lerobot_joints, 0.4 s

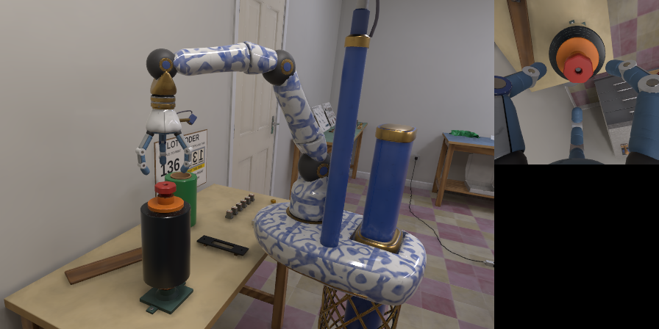R joints -51 22 10 77 -3 82 -80, 320 409 401, -1 0 -100, -76 64 1, 88, tips 0 -52 146, 46 23 146, -44 27 146. Torso joints 584. Base. Camera -288 985 651, 50 -82 -28, -84 -54 6
{"j1.pos": -50.5, "j2.pos": 22.0, "j3.pos": 9.6, "j4.pos": 76.6, "j5.pos": -3.3, "j6.pos": 81.7, "j7.pos": -79.9, "grip.pos": 62, "thumb_x.pos": 0.0, "thumb_y.pos": -51.9, "thumb_z.pos": 145.9, "index_x.pos": 46.5, "index_y.pos": 23.1, "index_z.pos": 146.1, "middle_x.pos": -44.5, "middle_y.pos": 26.7, "middle_z.pos": 146.2, "t1.pos": 584.2, "forward.pos": 0.0, "left.pos": 0.0, "turn_left.pos": 0.0}

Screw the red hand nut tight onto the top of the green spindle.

{"j1.pos": -50.8, "j2.pos": 23.0, "j3.pos": 10.4, "j4.pos": 63.3, "j5.pos": -3.7, "j6.pos": 94.2, "j7.pos": -79.8, "grip.pos": 62, "thumb_x.pos": 0.0, "thumb_y.pos": -52.6, "thumb_z.pos": 146.2, "index_x.pos": 45.9, "index_y.pos": 25.6, "index_z.pos": 146.3, "middle_x.pos": -45.5, "middle_y.pos": 26.2, "middle_z.pos": 146.8, "t1.pos": 584.2, "forward.pos": 0.0, "left.pos": 0.0, "turn_left.pos": 0.0}
